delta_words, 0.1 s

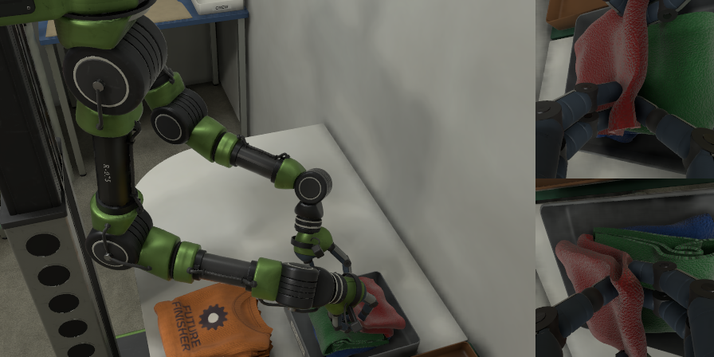R 197 1043 752, 34 93 16, -89 37 -28, 4, tips 0 -11 142, 12 11 144, -12 10 144. L 167 1040 845, 54 72 -43, -84 47 -27, 3, tips 0 11 143, 12 -10 145, -12 -9 144. Base. Camera 1152, 0 65 76, 100 0 0

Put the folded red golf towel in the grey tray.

R left 14 down 10 near 5 tipaway 1 tipright 1 close 4t500523486i500481491m500482491 L left 13 down 10 near 4 tipaway 1 tipright 1 close 3t500475485i500520491m500519490 B500500500
